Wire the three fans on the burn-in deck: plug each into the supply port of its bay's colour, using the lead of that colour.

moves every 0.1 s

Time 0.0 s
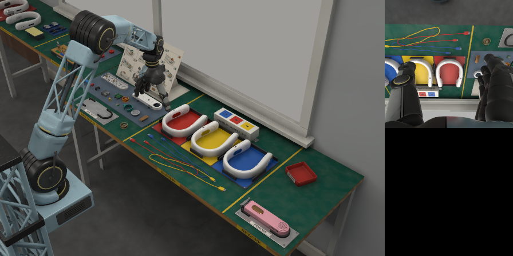C539 R468811687500600500432500573152t500408676i530590678m500590678r470590678e429683596

hold
R500498500
R500495500e500495500
R500490500e500489500
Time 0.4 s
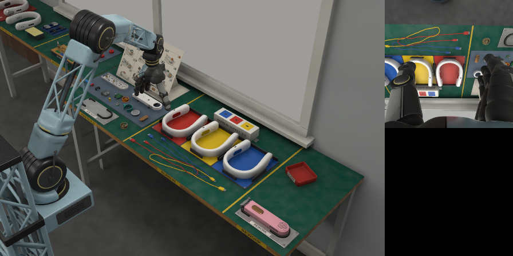C539 R468810687500600500432500573152t500408676i530590678m500590678r470590678e429682596

R500485499e500484500
R500480499e500481500
R500476500e499478499
R500474500e499477499
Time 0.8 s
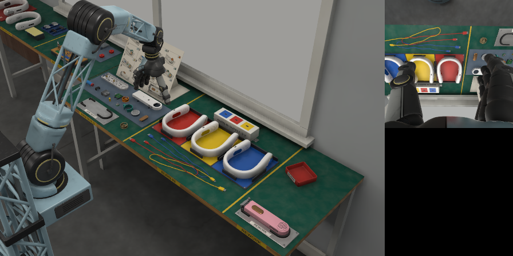C539 R468801687500600500432500573152t500408676i530590678m500590678r470590678e428674595

R500475500e499478499
R500479500e500480500
R500481500e500480500
R500480500e500480500
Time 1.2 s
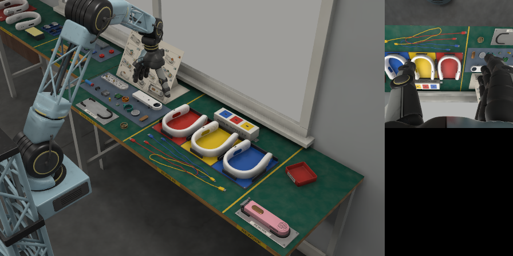C539 R468791687500600500432500573152t500408676i530590678m500590678r470590678e428665595

R500480500e500480500
R500479500e500480500
R500480500e500480500
R500481500e501480500
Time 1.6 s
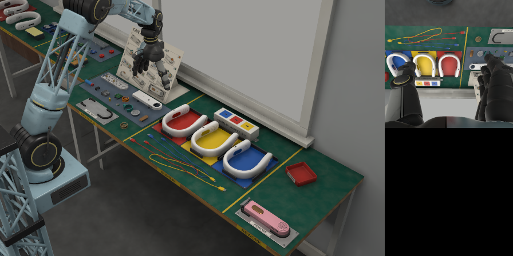C539 R467782687500600500432500573152t500408676i530590678m500590678r470590678e428656595

R500480499e501480500
R500479500e500479500
R500478500e499479500
R500481500e500480501
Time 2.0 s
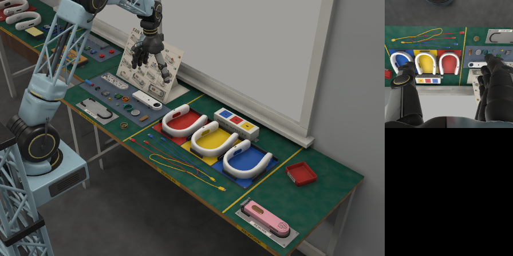C539 R467772687500600500432500573152t500408676i530590678m500590678r470590678e428645595

R500481500e501480501
R500480500e501479500
R500478499e500478500
R500478499e500478500
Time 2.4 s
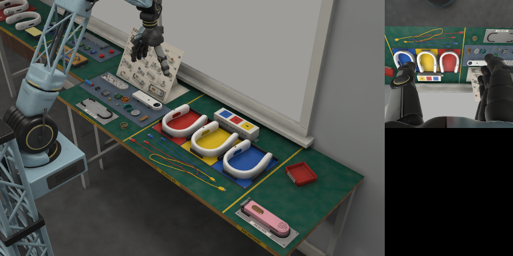C539 R467763687500600500432500573152t500408676i530590678m500590678r470590678e428636595

R500478500e500478500
R500480500e500479501
R500483500e501480502
R500488500e502485502
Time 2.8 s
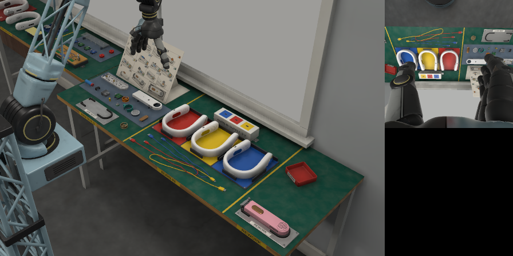C539 R467756687500600500432500573152t500408676i530590678m500590678r470590678e428629595

R500494500e501492501
hold
hold
hold
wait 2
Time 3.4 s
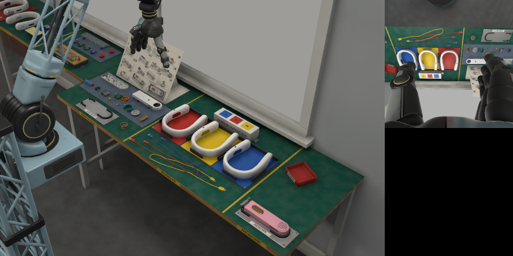C539 R467755687500600500432500573152t500408676i530590678m500590678r470590678e429627596

B503500500
B512500500
B525500500
B537500500
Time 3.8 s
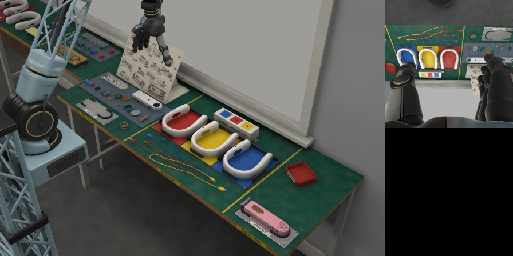C539 R471755690500600500432500573152t500408676i530590678m500590678r470590678e432627599

B548500500
B556500500
B561500500
B563500500
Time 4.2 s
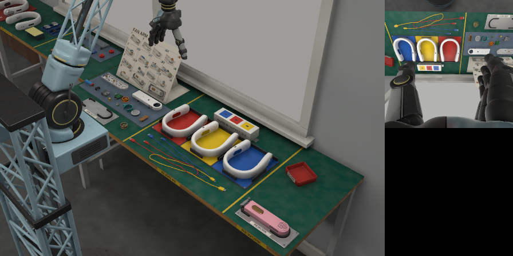C539 R488755707500600500432500573152t500408676i530590678m500590678r470590678e449627615

B563500500
B559500500
B552500500
B543500500
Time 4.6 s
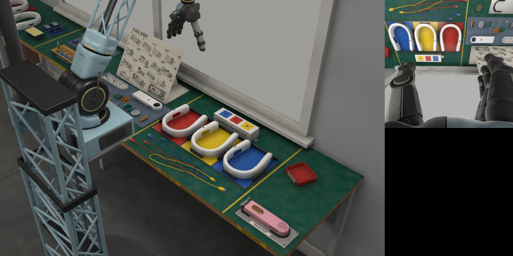C539 R507756724500600500432500573152t500408676i530590678m500590678r470590678e468627633

B532500500
B520500500
hold
hold
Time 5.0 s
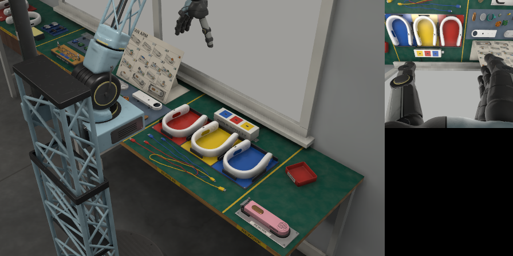C539 R514756731500600500432500573152t500408676i530590678m500590678r470590678e475627639

hold
hold
hold
hold
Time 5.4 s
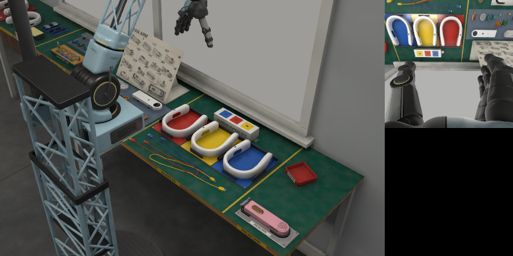C539 R514755731500600500432500573152t500408676i530590678m500590678r470590678e475627639

hold
hold
hold
Ri500504499r500504499
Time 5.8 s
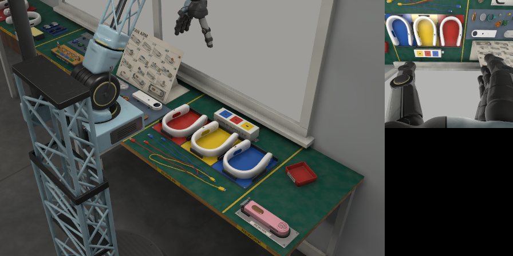C539 R514755731500600500432500573152t500408676i530590678m500590678r470590678e475627639

Ri500514494r500514494
Ri500522488r500522488
Ri500520488r500520488
Ri500516489r500516489
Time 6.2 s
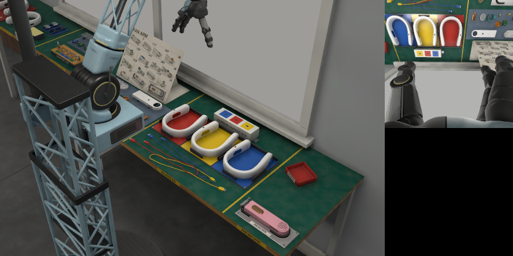C539 R514755731500600500432500573152t500407676i530612667m500590678r470612667e475627639

Ri500514489r500514489
Ri500511491r500511491
Ri500507494r500507494
Rt500501500
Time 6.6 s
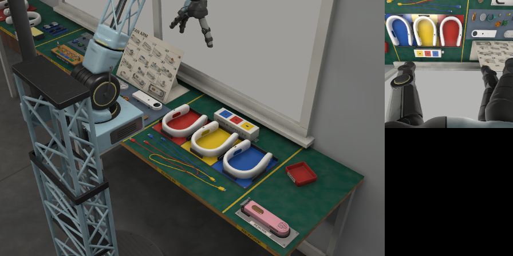C539 R514755731500600500432500573152t500407676i530624657m500590678r470624657e475627639

R501501495500498500500t500504500m500496500
R502503489499495499500t500507500m500493500
R503512480498491499500t500510500m500490500
R504524473498487498500t500511500m500490500
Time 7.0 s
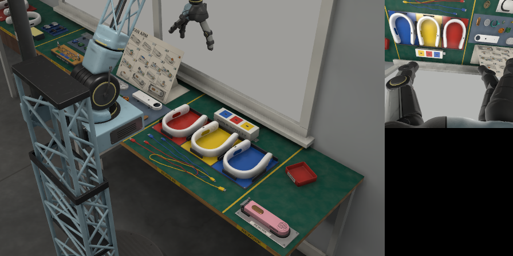C539 R514759724501600498425502566141t500416676i530625657m500581679r470625657e475626637

R505533468498484498500t500510499m500490499
R505536466497483498500t500507499m500490499
R505537465497483499500t500506500m500490500
R505538465496484499500t500506500m500489500
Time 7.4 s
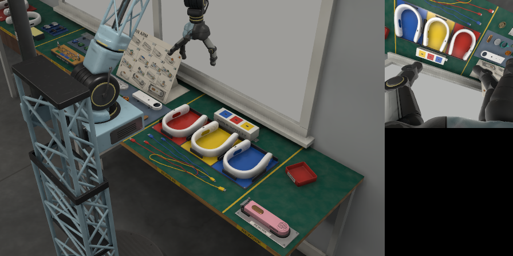C539 R517775709504600495411506544119t500425676i530625657m500568678r470625657e479627635

R505539465496484498500t500507500m500489500
R504539466496484498500t500508500m500488500
R504538466496484499500t500508500m500489500
R505538465496484499500t500508500m500489500
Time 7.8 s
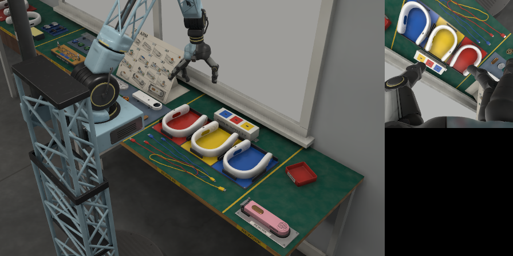C539 R519792694508599490403510521097t500434676i530625657m500554678r470625657e485631636

R505538465496484499500t500509500m500489497
R504538466496483500500t500509500m500488492
R505538466496484500500t500509500m500488487
R505539466496484500500t500509499m500489485
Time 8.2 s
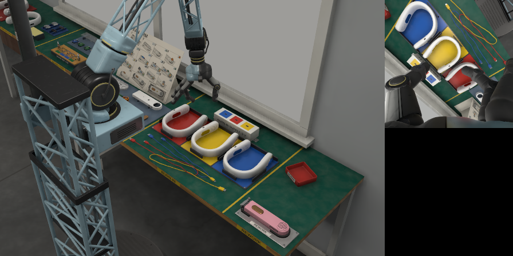C539 R521809679511598487401511495071t500443676i530625657m500538668r470625657e492637640

R504539466496484500500t500509500m500490490
R504538466495484499500t500509496m500491495
R505538466495484499500t500510491m500490499
R504538467495484500500t500511486m500495500
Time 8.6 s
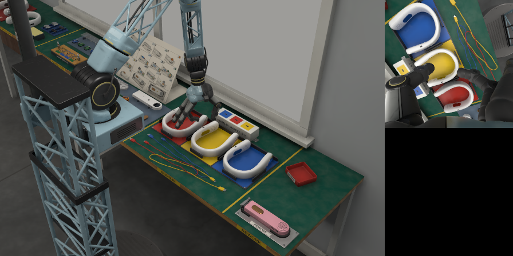C539 R523826664515597483405509470047t500456671i530625657m500526660r470625657e496646649

R504536469495486501500t500511485m500495500
R504532471495487500500t500510490m500495500
R503528475496488500500t500509495
R502522481497491500500t500507499
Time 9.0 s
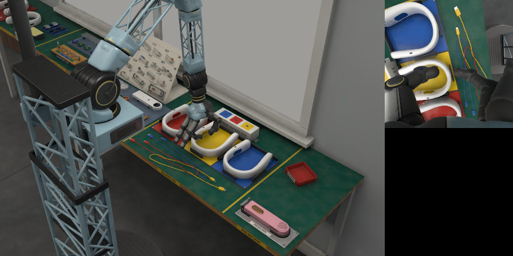C539 R525840652517596480413505452030t500468657i530625657m500521660r470625657e496658663

R503517485497493500500t500506500e483522535
R502514486497494500500t500506501e495518520
R502514487498494500500t500505500e513514500
R503515486498494500500t500505500e525513488
